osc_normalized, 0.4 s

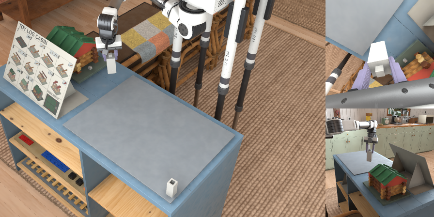R 528 -233 199, -17 -12 -98, 76 -64 -6, 39. Base. Camera 1571 875 1360, -57 -43 -70, -64 77 5

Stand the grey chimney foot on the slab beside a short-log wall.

[-0.042, -0.551, 0.273, -0.028, 0.054, 0.624, 1.00, 0.000, 0.000, 0.000]
